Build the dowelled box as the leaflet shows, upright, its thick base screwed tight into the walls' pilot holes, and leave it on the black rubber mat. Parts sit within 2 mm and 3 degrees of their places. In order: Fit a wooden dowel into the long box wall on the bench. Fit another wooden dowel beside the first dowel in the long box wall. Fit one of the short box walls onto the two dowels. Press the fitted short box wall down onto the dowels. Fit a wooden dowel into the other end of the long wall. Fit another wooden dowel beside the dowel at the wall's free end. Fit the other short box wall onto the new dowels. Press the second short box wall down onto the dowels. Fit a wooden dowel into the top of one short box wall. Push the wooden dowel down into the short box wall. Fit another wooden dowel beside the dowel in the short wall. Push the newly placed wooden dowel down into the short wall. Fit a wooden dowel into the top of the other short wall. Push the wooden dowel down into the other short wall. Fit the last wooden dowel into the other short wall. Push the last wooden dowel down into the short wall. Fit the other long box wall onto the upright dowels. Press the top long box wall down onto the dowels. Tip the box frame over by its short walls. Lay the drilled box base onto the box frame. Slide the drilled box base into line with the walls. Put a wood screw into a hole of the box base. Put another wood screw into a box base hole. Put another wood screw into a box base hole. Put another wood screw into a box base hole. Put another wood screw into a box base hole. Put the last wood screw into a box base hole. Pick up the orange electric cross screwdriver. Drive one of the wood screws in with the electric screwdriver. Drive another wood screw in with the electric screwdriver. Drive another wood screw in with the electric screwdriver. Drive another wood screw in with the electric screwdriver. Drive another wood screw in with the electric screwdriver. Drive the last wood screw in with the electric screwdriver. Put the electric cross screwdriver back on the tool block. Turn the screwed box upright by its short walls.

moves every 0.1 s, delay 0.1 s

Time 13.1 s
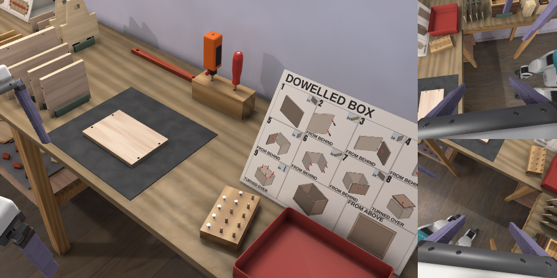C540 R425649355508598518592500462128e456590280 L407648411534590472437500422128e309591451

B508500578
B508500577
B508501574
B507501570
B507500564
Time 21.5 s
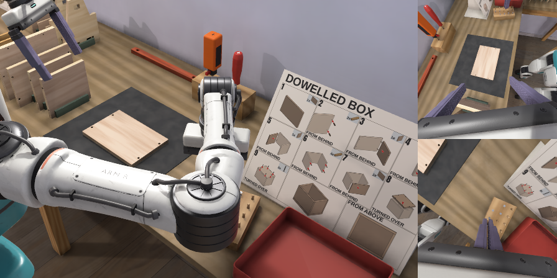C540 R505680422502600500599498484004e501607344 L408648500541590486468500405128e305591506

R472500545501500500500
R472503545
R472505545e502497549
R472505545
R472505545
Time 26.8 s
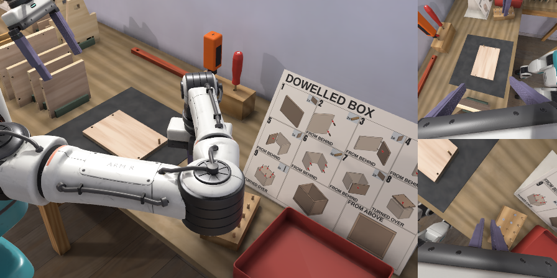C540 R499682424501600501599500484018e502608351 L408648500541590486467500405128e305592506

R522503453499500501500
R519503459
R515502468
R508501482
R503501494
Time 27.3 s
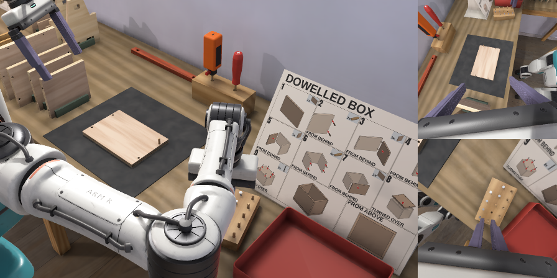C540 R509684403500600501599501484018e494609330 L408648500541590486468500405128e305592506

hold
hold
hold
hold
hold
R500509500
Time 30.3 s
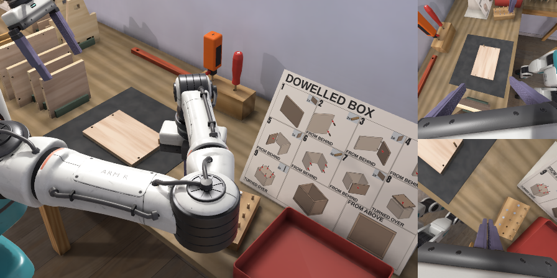C540 R492679421500600500599500484004e500607344 L408648500541590486468500405128e305591506

R466503541
R467504541
R468505541
R468507540
R468508541500500500500
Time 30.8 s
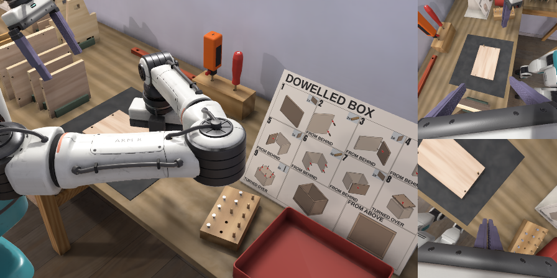C540 R474681443500600501599500484004e504606372 L408648500541590486468500405128e305591506

R468508541
R469508539e486502550
R473508534e486502540
R479506527500499500500e486502533
R488503515
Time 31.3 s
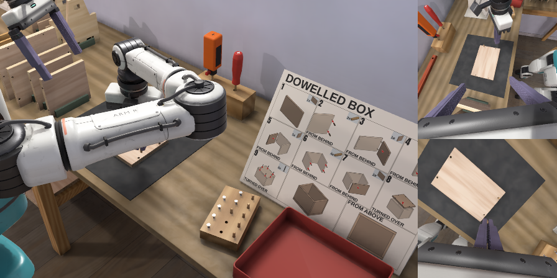C540 R458685464500600499599500484004e498607399 L408649500541590486468500405128e305591506

R497500505501500500500
hold
hold
hold
hold
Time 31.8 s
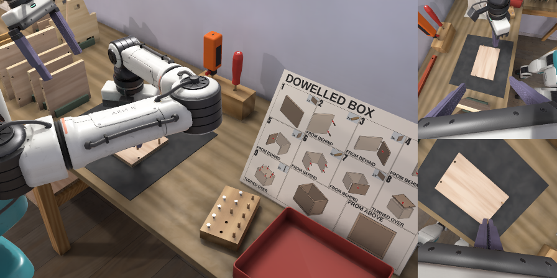C540 R456686466500600500599500484004e496608403 L408648500541590486468500405128e305591506

hold
R500507498
R500513497
R500515497
R500513498
R501510499
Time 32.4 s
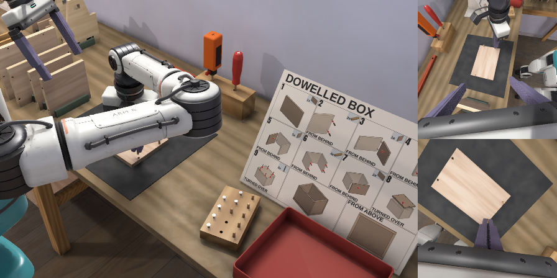C540 R456689465500600500599500485004e496610403 L408648500541590486468500405128e305591506

R501508500
R500505500
hold
hold
R500506500
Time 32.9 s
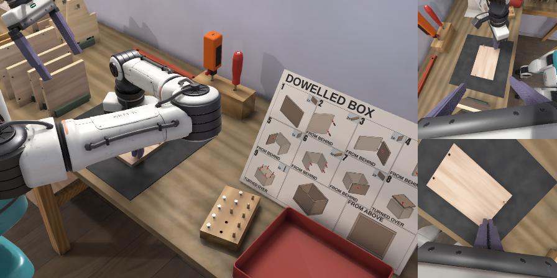C540 R456693465500600500599500484004e496612403 L408648500541590486468500405128e305591506

R500509500
R500508500
hold
hold
R500507500500500500514
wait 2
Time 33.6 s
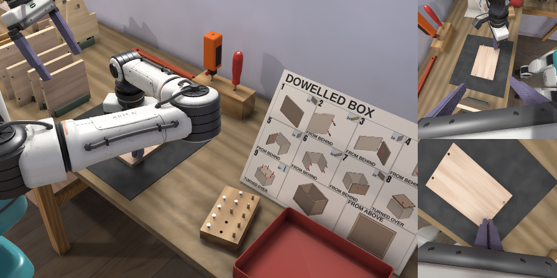C540 R456694465500600500599500484004e496612403 L408648500541590486468500405128e305591506

hold
hold
hold
hold
hold
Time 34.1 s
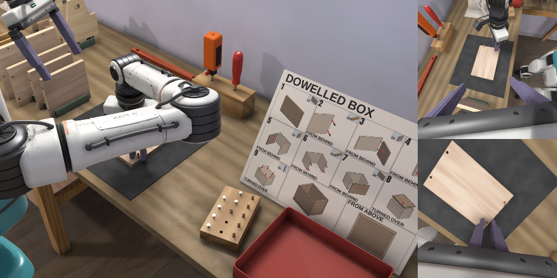C540 R456696465500600500599500484018e496613403 L408648500541590486468500405128e305591506

R500487500 L499501503500505500460
R501475499501499500500 L497502505500511500460
R506474494505495501500 L496502506500515500460
R512480486509490502500 L497502505501517500500
R518482479511488503500e517492448 L498502504501517501460
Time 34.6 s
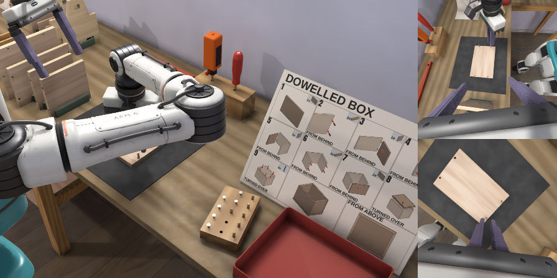C540 R457688464500600503599501488018e498610399 L407649502539590480454500411122e306593507

R521482475512487503500 L497502504500517501460
R522481473512486503500 L496502505500518500460
R523481472511486503500 L496503505501518500473
R524480472511487503500 L497502505501518500500
R524480473512487503500 L497502505500517500500
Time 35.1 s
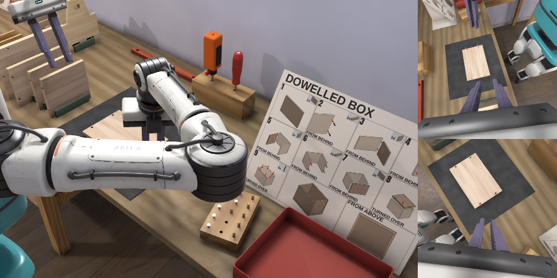C540 R470676449490596526599506516018e504607365 L405650505529590468425500434034e312595509

R523480474512487503500 L497502505500517501500
R523480474511487503500 L496503505501518501500
R522480475511486503500 L496503505501518500500e516500501
R521481476512486503500 L496502506500517500500e515499500
R520480477512486503500 L496502506500517500500e515499500
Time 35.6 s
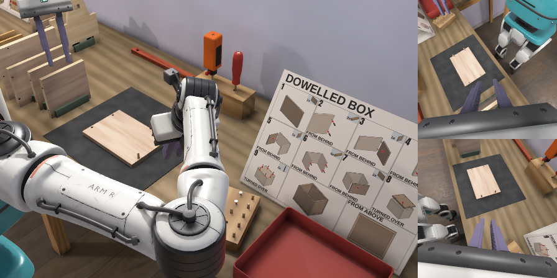C540 R482665435475587543591505541018e496608333 L403651508516591461407500462034e320597510

R520480478511487503500 L496503506501518500500
R517484481510488502500 L496504507501518500500
R513488484508491501500 L497503507500517500500
R507493491504495501500 L496504507500517501500
L495504508500518501500
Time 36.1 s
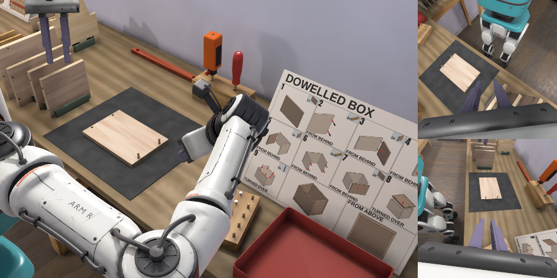C540 R491656425462577552581500559018e488608321 L401653511502590457400500495034e329598510

L496504508500518500500
R500501500 L496505508500518500500
L495505508500518500500
L495506509500517500500
L496506510500517500500e515498496
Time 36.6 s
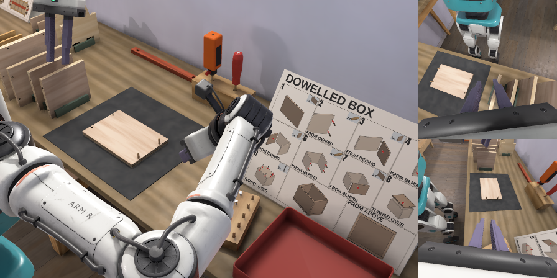C540 R491656424462577552580500560018e488608321 L398655516488590459404500529034e339599509

L496507510500518500500
L495507511500518500500
L495508511500517500500
L496508510501515500500
L497507508501512500500
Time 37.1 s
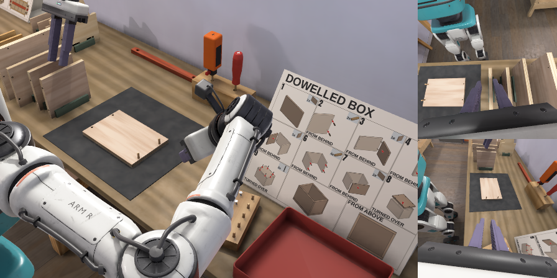C540 R491656425462577552580500560018e488608321 L395659521475590464419501558034e347600507

L498503505500507500500
hold
hold
hold
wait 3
R500500500500500500540 L500511501
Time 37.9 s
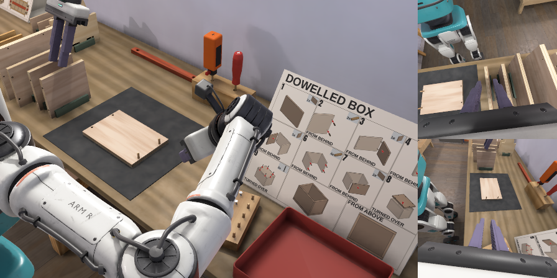C540 R491656425462577552580500560018e488608321 L395660523472590467424500565034e349601507

R500500500500500500540 L501521502
R500500500500500500540 L501528502
R500500500500500500540 L500529501
R500500500501500500540 L500525500
R500500500500500500540 L500518500e500506500
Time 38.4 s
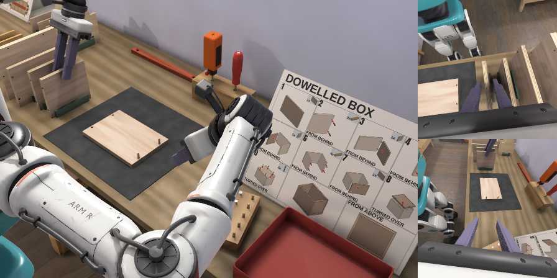C540 R491656425462577552580500560058e488608321 L395673524472590466424500565034e350606507

R500500500500500500540e499502501 L500510500e500500501
R500500500500500500538e500504500 Le500499500
hold
hold
hold
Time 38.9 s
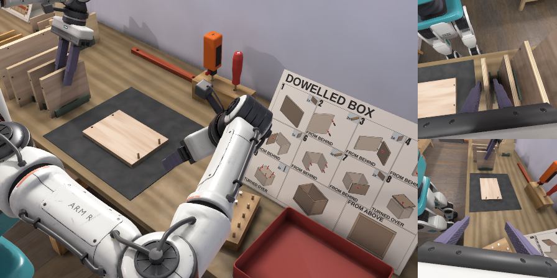C540 R491656424462576552580500560104e488609321 L395676524472590467424500565034e350608507

hold
hold
hold
L500500500500500500466
hold
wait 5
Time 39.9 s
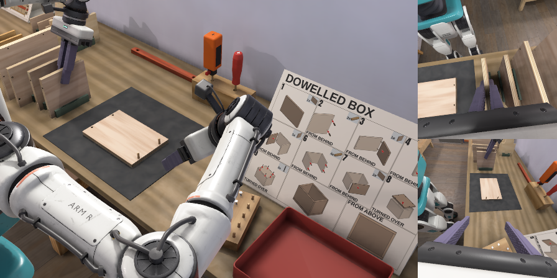C540 R491656425462576552580500560104e488609321 L395676524472590467424500565011e350608507

hold
L500489500
L501476499501500500500
L503468497503501496500
L505467495505502492500
L509474492507502488500
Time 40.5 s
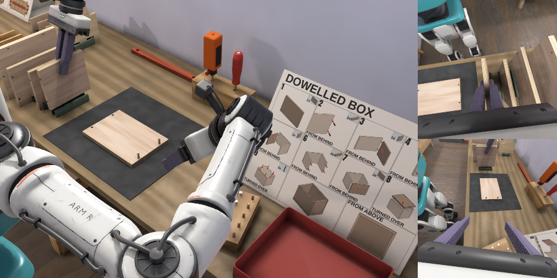C540 R491656425462576552580500560104e488609321 L395668523474591469424500566011e348604508

L512484489509502487500
L513491486510502486500e469490504
L514494485511501486500
L513496484511501486500
L514497483511501487500
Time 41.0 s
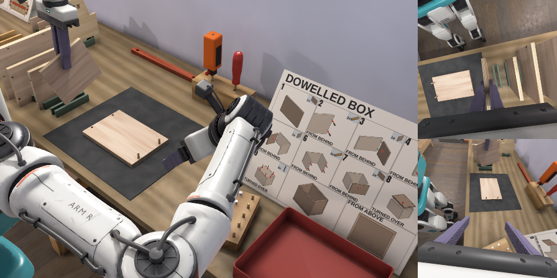C540 R491656425461576552580500560104e488609321 L402659517496599488428505569011e331597510

L516498482511501487500
L517500481511501486500
L517502480512501486500
L517503479512501487500e493499500
L519504477512501488500e502498500
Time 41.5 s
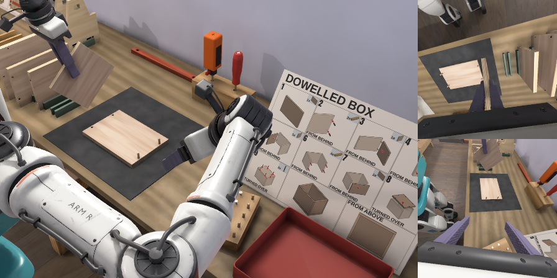C540 R491656425462576552580500560104e488609321 L411659506524596513431507572011e321597510

L521504475512501487500e509501500
L523506474512500487500
L525507472512500487500
L527508471512499488500
L530509470513499488500
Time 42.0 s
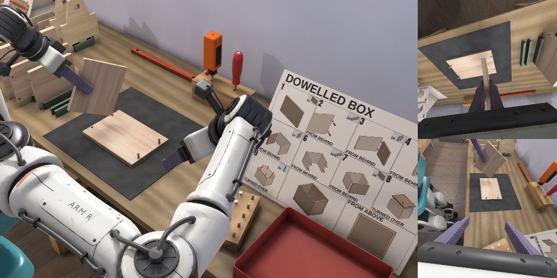C540 R491656425462576552580500560104e488609321 L424663492546582535433506574011e329598510

L535508469513498488500
L538508469513497488500
L540507470514496488500
L541506471514496489500
L542505473513495490500
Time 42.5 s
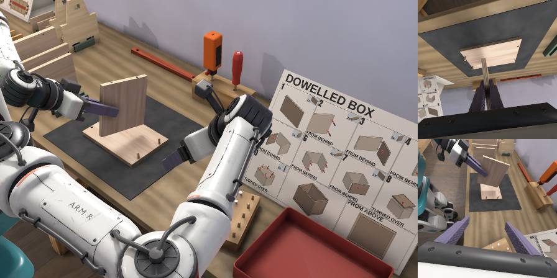C540 R491656425462577552580500560104e488609321 L442667477558561554430503571011e362607502

L540506477512494491500
L526512486508495494500
L511517494503497498500
L502512500
hold
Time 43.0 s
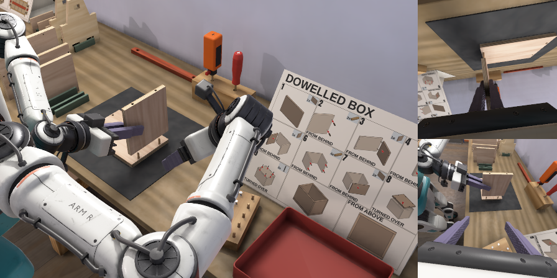C540 R491656425462576552580500560104e488609321 L458674467558543569424500565011e384618483

hold
hold
hold
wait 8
L499504500
L499508500
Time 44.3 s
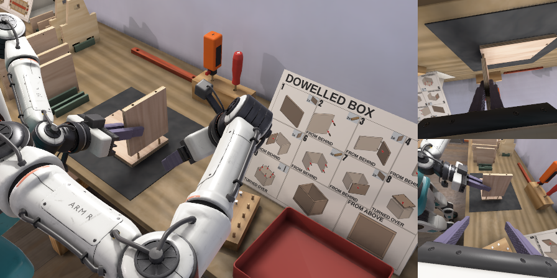C540 R491656425462576552580500560104e488609321 L458674468558544568424500565011e384618483

L499510499501500499500
L500509499
hold
L500504501
hold
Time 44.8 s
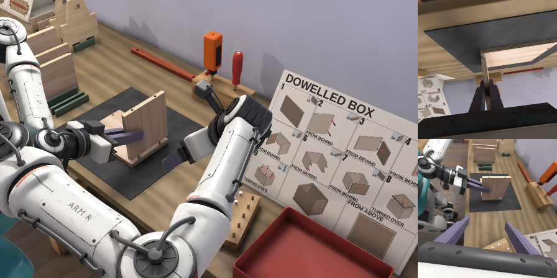C540 R491656424462576552580500560104e488609321 L458677467559542569424500565011e385620482

hold
L500507501
L500510501
L500513501
L500515501
hold
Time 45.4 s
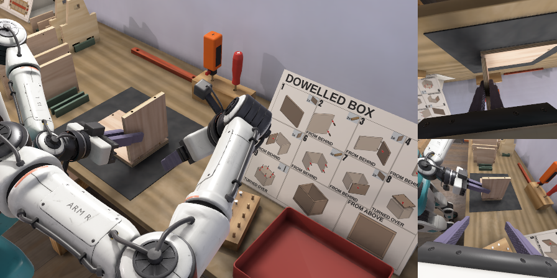C540 R491656424462576552580500560104e488609321 L458678467559541569424500565011e385621481

hold
R502501501
hold
hold
L500513501498500502522
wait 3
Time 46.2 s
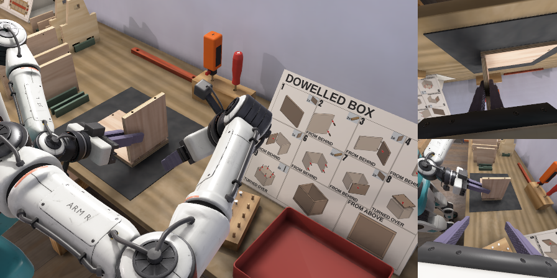C540 R491656424462576552580500560104e488609321 L458679467559542569424500565013e385621481

L501500501
hold
hold
hold
R500500500500500500496 L501490502499500501500
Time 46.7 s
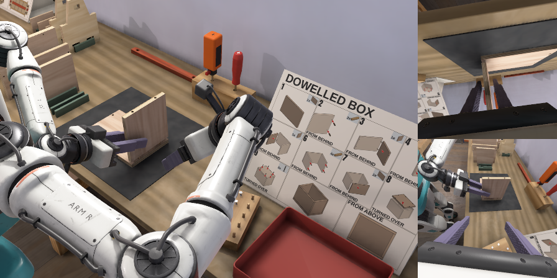C540 R491656425462576552580500560104e488609321 L458682467558543569424500565033e385623481

L503479503497500503500
L505472506493500506500
R500501500500500500506 L507468508490500508500
L509464511488500510500
L509461511487500511500
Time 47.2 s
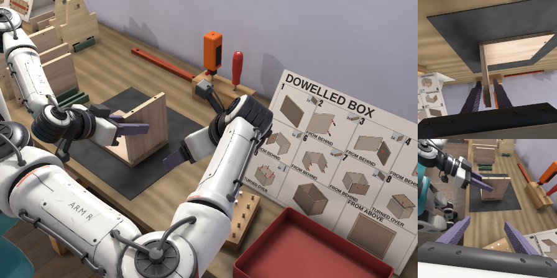C540 R491656425462576552580500560100e488609321 L460670470554554564424500565033e382614486

L509460510487500510500
L507464509487498509500
L500476509488493505500
R499500502499499499500 L492489508488489500500
R492498512496498497500 L484495510489486498500
